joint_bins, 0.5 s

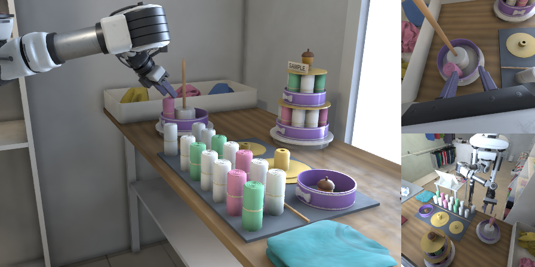R joints 46 103 -96 120 -125 71 85, 797 96 170, 67 -2 -74, -1 -100 1, 47. Torso joints 647. Base. Camera 34 -964 449, 62 72 -31, 76 -65 0

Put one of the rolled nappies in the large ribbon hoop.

209 131 122 161 148 45 28 117 128 128 128 128
